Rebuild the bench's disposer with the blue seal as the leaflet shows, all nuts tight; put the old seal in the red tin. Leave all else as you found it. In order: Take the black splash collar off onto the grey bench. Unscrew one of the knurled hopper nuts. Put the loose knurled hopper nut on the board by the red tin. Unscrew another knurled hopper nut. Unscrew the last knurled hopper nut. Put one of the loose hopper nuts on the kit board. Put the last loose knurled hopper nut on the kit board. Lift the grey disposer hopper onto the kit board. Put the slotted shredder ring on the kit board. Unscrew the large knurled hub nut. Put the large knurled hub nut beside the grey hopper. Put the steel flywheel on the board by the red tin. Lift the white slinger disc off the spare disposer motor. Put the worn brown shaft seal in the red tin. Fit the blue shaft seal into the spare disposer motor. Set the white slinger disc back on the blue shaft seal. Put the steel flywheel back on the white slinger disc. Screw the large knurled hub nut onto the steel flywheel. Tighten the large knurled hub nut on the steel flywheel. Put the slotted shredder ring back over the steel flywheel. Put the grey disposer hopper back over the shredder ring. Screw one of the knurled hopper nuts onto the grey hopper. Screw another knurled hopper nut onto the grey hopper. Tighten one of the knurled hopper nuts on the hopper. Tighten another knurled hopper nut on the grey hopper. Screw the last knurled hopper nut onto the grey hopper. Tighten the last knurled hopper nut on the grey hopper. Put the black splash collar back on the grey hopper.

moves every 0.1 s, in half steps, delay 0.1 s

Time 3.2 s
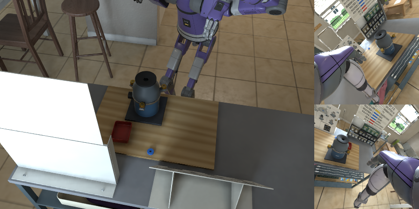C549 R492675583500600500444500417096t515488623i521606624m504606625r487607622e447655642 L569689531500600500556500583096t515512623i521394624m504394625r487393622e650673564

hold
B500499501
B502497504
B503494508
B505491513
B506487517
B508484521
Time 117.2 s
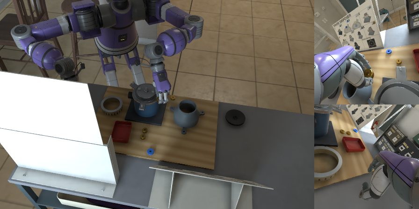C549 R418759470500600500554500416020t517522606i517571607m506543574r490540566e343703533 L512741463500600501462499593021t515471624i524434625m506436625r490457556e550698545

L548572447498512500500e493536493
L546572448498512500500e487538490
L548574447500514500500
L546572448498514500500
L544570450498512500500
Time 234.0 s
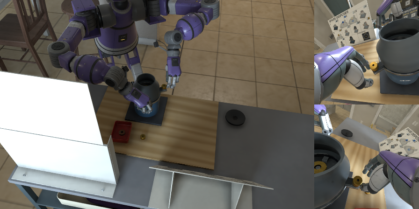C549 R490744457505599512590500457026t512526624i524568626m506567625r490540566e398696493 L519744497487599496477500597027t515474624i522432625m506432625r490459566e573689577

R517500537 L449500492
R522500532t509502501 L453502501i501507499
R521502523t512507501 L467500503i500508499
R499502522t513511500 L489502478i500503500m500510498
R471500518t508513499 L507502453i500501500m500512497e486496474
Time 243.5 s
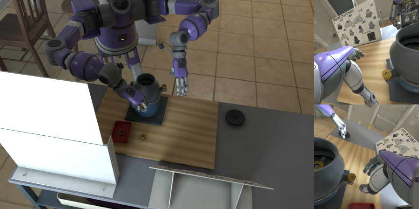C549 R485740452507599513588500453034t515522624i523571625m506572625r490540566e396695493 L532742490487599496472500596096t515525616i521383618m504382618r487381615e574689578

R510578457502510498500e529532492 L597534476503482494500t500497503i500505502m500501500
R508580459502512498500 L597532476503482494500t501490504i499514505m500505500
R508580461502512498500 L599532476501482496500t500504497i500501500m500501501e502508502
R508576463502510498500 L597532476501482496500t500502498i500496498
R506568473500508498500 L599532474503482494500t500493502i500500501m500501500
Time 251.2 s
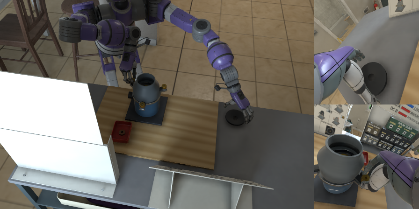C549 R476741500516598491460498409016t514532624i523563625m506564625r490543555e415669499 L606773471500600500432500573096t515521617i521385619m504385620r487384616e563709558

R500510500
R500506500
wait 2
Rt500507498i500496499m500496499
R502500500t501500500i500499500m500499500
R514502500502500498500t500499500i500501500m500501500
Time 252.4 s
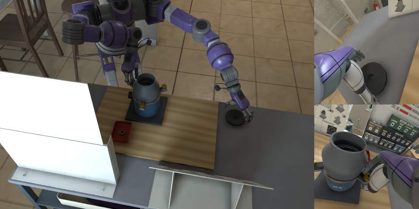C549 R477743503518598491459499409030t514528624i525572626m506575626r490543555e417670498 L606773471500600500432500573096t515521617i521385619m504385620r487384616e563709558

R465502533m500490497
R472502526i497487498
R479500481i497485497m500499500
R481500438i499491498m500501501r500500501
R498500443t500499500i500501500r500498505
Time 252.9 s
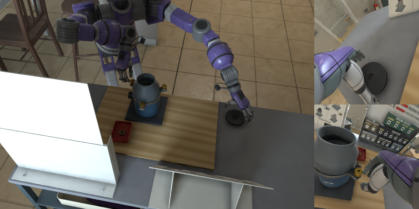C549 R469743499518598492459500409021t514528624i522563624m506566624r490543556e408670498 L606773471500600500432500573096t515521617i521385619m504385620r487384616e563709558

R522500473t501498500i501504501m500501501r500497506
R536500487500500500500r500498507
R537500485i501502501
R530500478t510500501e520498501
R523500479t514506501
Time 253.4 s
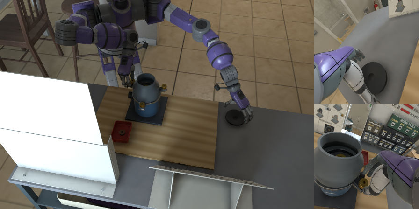C549 R475743496517598493460501408036t507516624i524567625m506567625r490540564e412671497 L606772472500600500432500573096t515521617i521385619m504385620r487384616e562709558

R521500507t513512500
R525500538t507514499i501502500
R518502545t503511499
R503500537t497502500i502496499
R479500531t495497500i502495499
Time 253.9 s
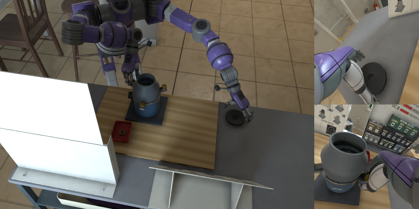C549 R478743502518598492459500409026t520530624i524569625m506575627r490540564e418670498 L606773471500600500432500573096t515521617i521385619m504385620r487384616e562709558

R463502531m500492498
R465502533i499495499m500490497e487492504
R474502526t499499500i496489499
R478500485i496486498m500499500
R481500440i498488498m500502501
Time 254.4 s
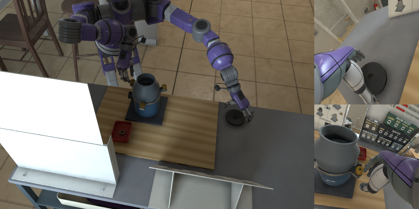C549 R470743505518598492460500409025t515526624i523567625m506566624r490540564e412669498 L606773472500600500432500573096t515521617i521385619m504385620r487384616e563709558

R498502445i500497500r500500501
R520502473i501503501
R534498489r500500501
R537498485i500503500r500500501
R532500478t509502501i500502500e520500499
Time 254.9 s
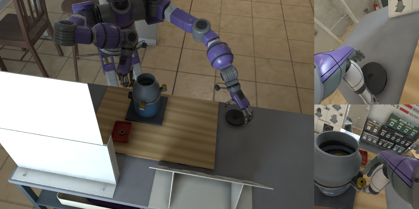C549 R475743497517598493460501408035t506517624i524567625m506568625r490540565e411671497 L606772472500600500432500573096t515521617i521385619m504385620r487384616e563709558

R523502479t512507500e514496500
R519502507t512513499
R525500538t506514498
R518502545t503511498
R501500536t498501500
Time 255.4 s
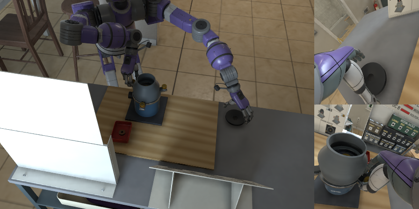C549 R478743501517598492459500409026t520530624i522572626m506570626r490540566e418670498 L606773471500600500432500573096t515521617i521385619m504385620r487384616e562709558

R479500531t496497500i502495499
R463502531t496496501m499492498
R465502533m499490497
R474500526i497489499m500495499
R478500485t499499500i497486498m500500501e465498501
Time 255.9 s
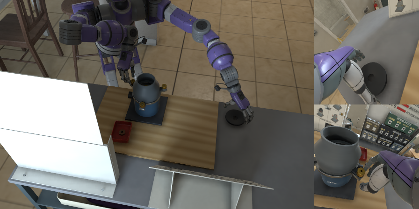C549 R471743507518598492459500409028t516526624i525574626m506566624r490540566e414670498 L606773471500600500432500573096t515521617i521385619m504385620r487384616e563709558

R481502440i498488498m500502501e441504499
R498502445i499497499
R522500475i500503501
R534498489i501505501
R537500485
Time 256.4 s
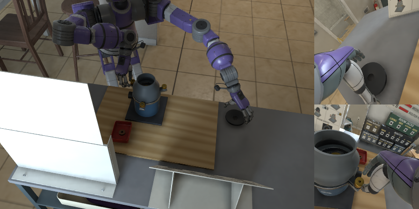C549 R472743497517598493460500408028t507523624i523566625m506568625r490540566e410671498 L606773472500600500432500573096t515521617i521385619m504385620r487384616e563709558

R530500478t510503501
R521500479t512508500
R519502509t511513499
R525500538t505515498
R518500545t502511498
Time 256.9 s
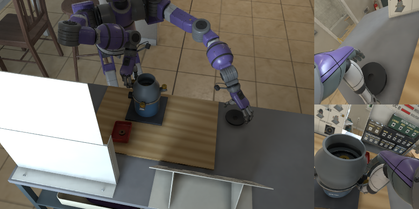C549 R477743499517598492459500409028t519527624i523572626m506568625r490540566e416671497 L605773471500600500432500573096t515521617i521385619m504385620r487384616e562709558

R503500537t497501500e517490507
R479502529t496496500i501495499
R463502531t496495501m500492498
R464502535m500490497
R474502526i497489499
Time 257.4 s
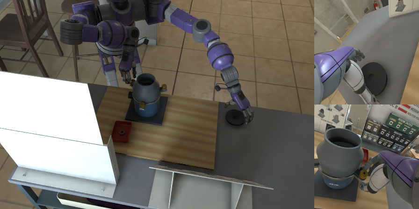C549 R473743506518598492459500409031t515526624i526577626m507567625r490540566e415670498 L606773471500600500432500573096t515521617i521385619m504385620r487384616e563709558

R478500485i498487498m499500500
R481500440i498489498m500502501
R498502445i500497500m500502501
R520502473i500502501
R534498489i501504501e526496500
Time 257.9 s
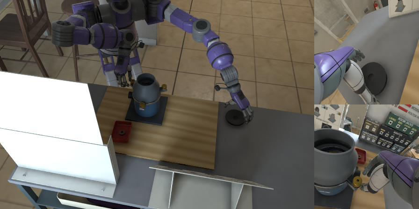C549 R471744497517598493460501409026t511525624i523564625m506568625r490540566e408672497 L606773471500600500432500573096t515521617i521385619m504385620r487384616e563709558

R536498487e530494502
R532500478t510502500i500502500
R521502479t513508500
R519502507t512513499
R525500538t506514498
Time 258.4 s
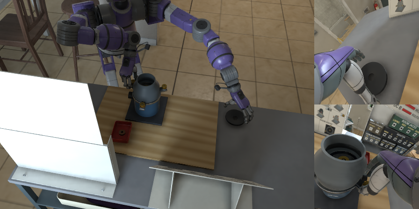C549 R477743497517598492459500409029t519525625i522571626m506568625r490540566e414671497 L605772471500600500432500573096t515521617i521385619m504385620r487384616e563709558

R518500545t502511498i502501500
R502500539t497501500i502496500
R479500531t495497501
R463502531t496495501i501497500m499493498
R465502533i499495499m499490498e488494502
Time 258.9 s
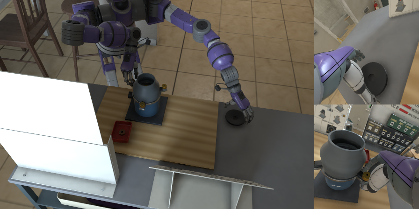C549 R475743504518598492459500409031t516527624i526576627m506571626r490540566e416670498 L606773471500600500432500573096t515521617i521385619m504385620r487384616e563709558

R474502526i497489498e491492503
R478502485i497486497m500499500e464500499
R476500442t499500500i498489497m500502500e437508499
R481500449i500497499
R493500481i500503501
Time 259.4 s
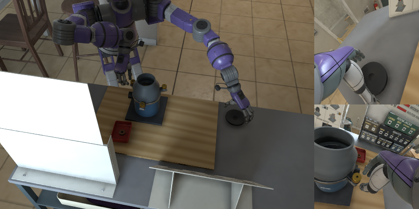C549 R468744499518598493460501409025t515526624i523563624m506568625r490540566e406671498 L606773471500600500432500573096t515521617i521385619m504385620r487384616e563709558

hold
Ri500503501
hold
hold
R516500498
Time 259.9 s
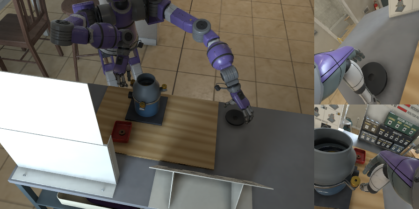C549 R468743498518598492460500409026t515526624i523567625m506568625r490540566e406671498 L606773471500600500432500573096t515521617i521385619m504385620r487384616e563709558

R531500495
R536502489
R537500483t505499500
R530500476t509502500
R522502477t512507500
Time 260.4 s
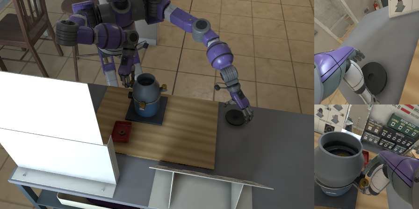C549 R476744496517598493460500408035t513517625i522566625m506568625r490540566e412672497 L606773472500600500432500573096t515521617i521385619m504385620r487384616e563709558

R516502502t510512499
R520500527t505513499i502503501
R513502534t502510499i502501500
R499502532t498502500
R479500529t496497500i502496499e495490505
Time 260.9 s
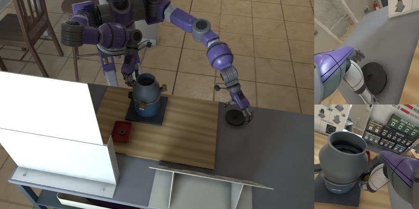C549 R478744501517598492459500409025t519530624i524570625m506571626r490540566e417672497 L606773471500600500432500573096t515521617i521385619m504385620r487384616e563709558

R463500529
R466500527t497497500i500497500m500495499
R474500522i498492499
R480500487i497491499
R485500451i498492499
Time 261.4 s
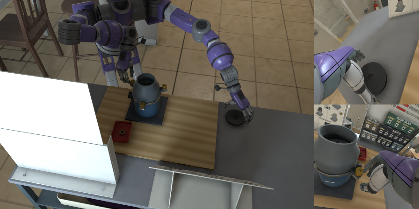C549 R470744505518598492460500409026t515526624i524567625m506567625r490540566e412670498 L606773472500600500432500573096t515521617i521385619m504385620r487384616e563709558

R501502454i499499500m500501500
R522500475i500502500
R536500487
R537498485
R530500478t509502501
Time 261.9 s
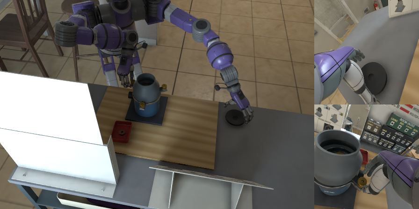C549 R475744497517598493460500408033t507520624i523567625m506568625r490540566e412672497 L606773472500600500432500573096t515521617i521385619m504385620r487384616e563709558

R519500479t511507500e512496502
R516500502t508510499
R520500527t504511499i502503501
R513500534t502509499i502502501
R499502532t498502500i502497500
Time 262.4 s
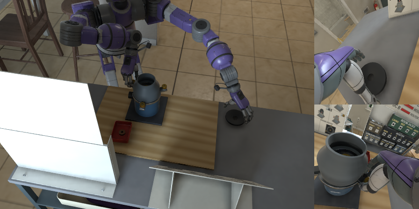C549 R478744500517598492459500409026t519530624i523572626m507570625r490540566e417671497 L606773471500600500432500573096t515521617i521385619m504385620r487384616e562709558

R478500527t497498500i502496499
R462500527t497496500i501497499m500496499
R465500529t498497500m499494499
R474500522i498493499m500498500
R480500487i498492499e471498502
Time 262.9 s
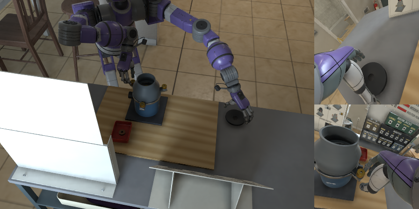C549 R471744506518598492460500409027t515526624i524569625m506567625r490540566e414671497 L606773471500600500432500573096t515521617i521385619m504385620r487384616e563709558

R483500451i499493499m500501500e453502501
R503500454i500499500
R524502477i500502500
R536500489
R537498485
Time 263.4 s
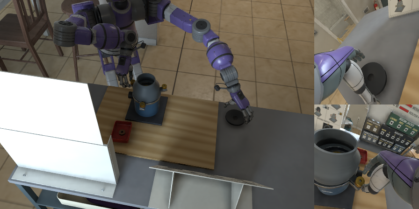C549 R473744498517598493460500408029t508524624i524567625m506568625r490540566e411672497 L606773472500600500432500573096t515521617i521385619m504385620r487384616e562709558

R530500478t509502501
R519500479t510507500
R516500502t509511499
R520500525t504511499
R513500534t501509499i502502501
